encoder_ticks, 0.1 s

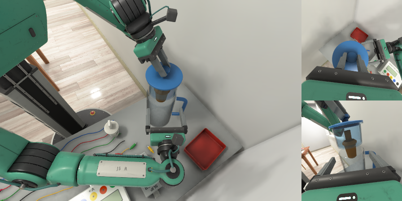R joints 40 -2 -28 51 -78 93 -92, 603 95 1022, -43 90 -7, 90 43 0, 110. L joints 39 28 -35 128 27 -113 -129, 556 179 1147, 55 2 -84, 5 -100 1, 32. Torso joints 798. Base. Camera 655 -168 1507, -21 50 -84, 91 41 2
2508,2029,1734,2633,1162,3104,1006,110,2487,2368,1646,3501,2356,758,578,32,798,0,0,2048

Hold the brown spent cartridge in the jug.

2508,2027,1733,2633,1162,3103,1005,110,2487,2368,1647,3502,2356,757,577,0,798,0,0,2048
